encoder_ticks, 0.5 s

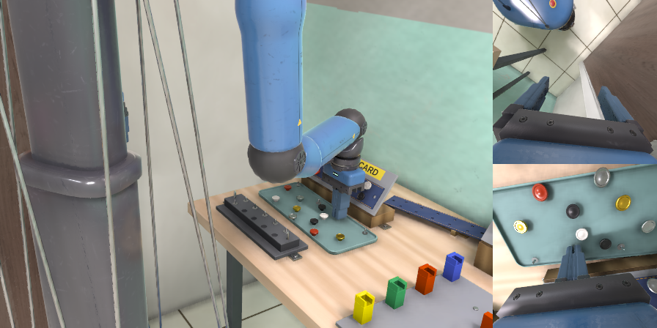R joints 11 0 90 0 -91 24, 430 -282 21, 0 0 -100, 57 82 0, 3. L joints 24 -5 116 0 -112 -26, 371 341 136, 0 0 -100, 5 100 0, 94. Torso joints 736. Base. Camera -652 -490 617, 84 36 -40, 40 -92 2
2170,2051,3077,2048,1014,2324,3,2316,1997,3372,2052,776,1750,94,736,0,0,2048

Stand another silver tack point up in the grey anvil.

2057,1981,3263,2049,899,2437,0,2315,1997,3372,2052,775,1750,94,736,0,0,2048
